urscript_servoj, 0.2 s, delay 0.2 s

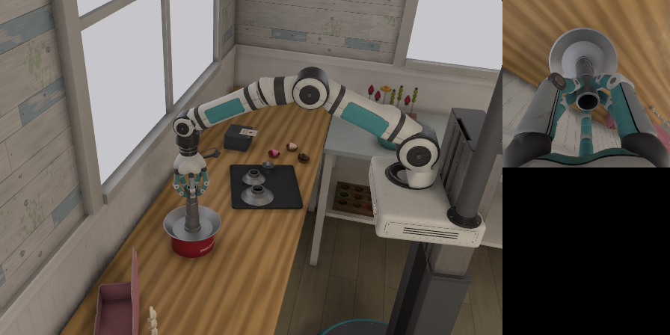R joints 3 60 59 2 64 -75, 742 -31 1006, -6 3 -100, 32 95 0, 29, tips 0 -20 146, 21 -6 146, 14 20 147, -14 19 146, -21 -6 146. Torso joints 813. Base. Camera 418 1352 2004, 8 -84 -53, -99 -12 5
servoj([0.0560, 1.0462, 1.0375, 0.0269, 1.1211, -1.3125])
rq_move(208)
set_thumb([0.000, -0.020, 0.146])
set_index([0.021, -0.006, 0.146])
set_middle([0.014, 0.020, 0.147])
set_ring([-0.014, 0.019, 0.146])
set_little([-0.021, -0.006, 0.146])
set_torso([0.813])
set_base([0.000, 0.000, 0.0000])

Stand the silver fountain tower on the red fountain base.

servoj([0.0548, 1.0472, 1.0362, 0.0255, 1.1228, -1.3194])
rq_move(203)
set_thumb([0.000, -0.023, 0.147])
set_index([0.022, -0.007, 0.146])
set_middle([0.015, 0.021, 0.147])
set_ring([-0.015, 0.021, 0.146])
set_little([-0.022, -0.006, 0.146])
